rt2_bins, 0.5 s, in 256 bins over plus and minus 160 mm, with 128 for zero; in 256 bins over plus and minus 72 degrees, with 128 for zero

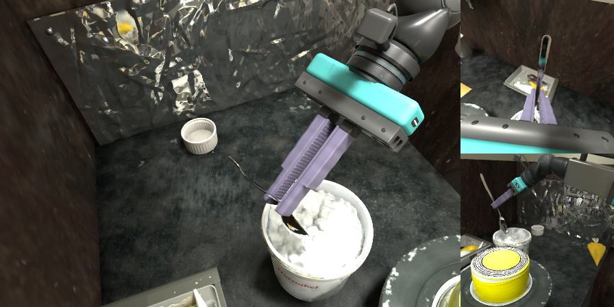R 649 580 296, 33 71 -62, 91 -42 0, 10. Camera 560 791 646, 39 -54 -75, -88 -47 -12

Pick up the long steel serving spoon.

0 121 106 146 123 130 132 254
